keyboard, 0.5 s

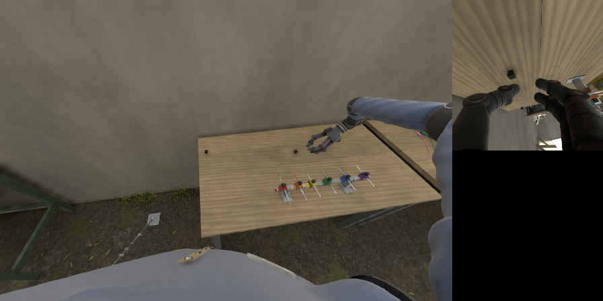R 541 733 637, -68 71 -15, -3 -23 -97, 28, tips 0 -26 176, 15 24 178, -15 24 178. Base. Camera 830, 0 77 64, 100 1 0

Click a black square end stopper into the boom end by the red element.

> a38 f26 w36 k3 e1 j4 x1
